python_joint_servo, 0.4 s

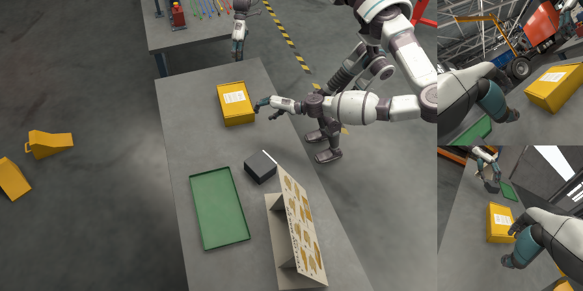R joints 91 59 -69 118 82 -54 -2, 648 -129 1009, 5 8 -100, 52 85 9, 60, tips 21 18 153, 30 98 155, 6 98 155. L joints 99 86 -100 125 -21 -13 100, 645 323 975, 51 -26 -82, -73 37 -57, 60, tips 21 -18 154, 34 -98 155, 9 -98 155. Torso joints 470. Base. Camera 1013 1292 2149, -7 -58 -81, -97 23 -8
right.servo_j([1.586, 1.024, -1.203, 2.059, 1.423, -0.946, -0.040])
right.gripper.move(0.060)
right.move_thumb(0.021, 0.018, 0.153)
right.move_index(0.030, 0.098, 0.155)
right.move_middle(0.006, 0.098, 0.155)
left.servo_j([1.723, 1.508, -1.744, 2.175, -0.371, -0.232, 1.749])
left.gripper.move(0.060)
left.move_thumb(0.021, -0.018, 0.154)
left.move_index(0.034, -0.098, 0.155)
left.move_middle(0.009, -0.098, 0.155)
torso.move(0.470)
base.move(0.000, 0.000, 0.000)

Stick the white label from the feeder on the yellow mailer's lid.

finish()
